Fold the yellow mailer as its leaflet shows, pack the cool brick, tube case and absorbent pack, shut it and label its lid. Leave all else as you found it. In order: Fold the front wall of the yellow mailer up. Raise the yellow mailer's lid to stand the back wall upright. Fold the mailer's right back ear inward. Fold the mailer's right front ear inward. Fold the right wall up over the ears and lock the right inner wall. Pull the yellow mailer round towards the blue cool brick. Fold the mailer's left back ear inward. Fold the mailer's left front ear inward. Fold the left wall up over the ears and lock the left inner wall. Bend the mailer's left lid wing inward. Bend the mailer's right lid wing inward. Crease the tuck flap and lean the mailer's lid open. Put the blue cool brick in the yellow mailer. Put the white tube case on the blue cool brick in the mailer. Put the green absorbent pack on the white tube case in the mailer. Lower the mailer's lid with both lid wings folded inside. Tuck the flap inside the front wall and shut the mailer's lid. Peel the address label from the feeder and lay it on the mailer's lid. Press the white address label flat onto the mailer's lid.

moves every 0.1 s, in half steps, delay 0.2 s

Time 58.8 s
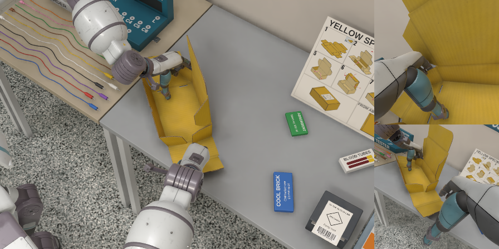C557 R500845430489598515549492587085t522486652i522629653m508554593e453782293 L495862524532595506438525426076t520510651i522381655m508446593e388784585

hold
hold
Li501506501
hold
hold
hold
Li500506501
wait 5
Lm501500500
hold
hold
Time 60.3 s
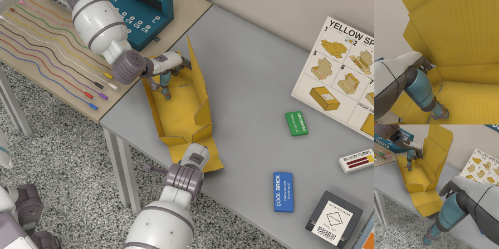C557 R500845430489598515549492587085t522486652i522629653m508554593e453782293 L495862524532595506438525426075t520510651i522382655m509446593e388784585

Li501506502
Lm499500501
hold
Lm499499501
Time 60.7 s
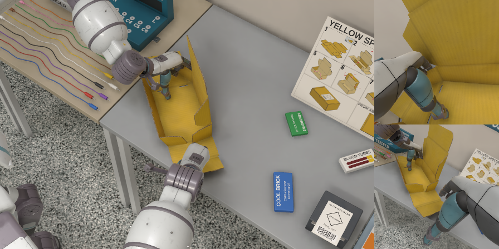C557 R500845430489598515549492587085t522486652i522629653m508554593e453782293 L495862524532595506438525426076t520510651i522380655m509446593e387784585

Li500508501
Li500507501
hold
Li500506501
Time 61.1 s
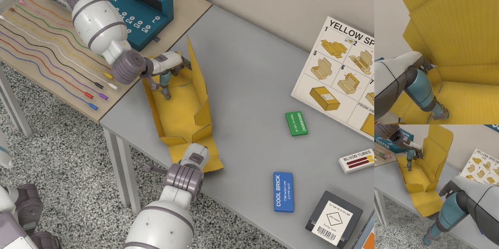C557 R500845430489598515549492587085t522486652i522629653m508554593e453782293 L495862524532595506438525426076t520510651i523381655m508446593e387784585

Lm500499501
hold
Li500505501
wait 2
Li500507501m500499501
hold
Li500507502
Li500508502
Li500507502
